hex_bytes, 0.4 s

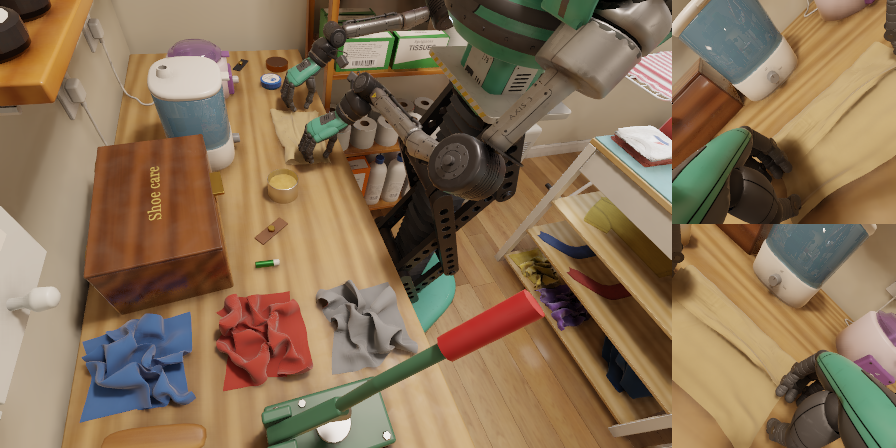R -55 591 935, 0 100 0, -91 0 -41, 26, tips 15 26 124, 21 67 125, 4 67 125, -12 68 122, -27 70 109. L 8 590 715, -1 100 -1, 99 1 14, 26, tips 15 -26 125, 21 -67 125, 4 -68 126, -13 -67 122, -28 -69 109. Base. Camera 614, 7 78 63, 100 -10 0

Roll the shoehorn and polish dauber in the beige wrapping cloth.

82679C6CC7FD7FE7F2AA98037D97FB8008307FD8008388008008377FF8068428017E98716CE810805839AC48008358008007C780D7FF7D48088007BA8038007C9800800800800
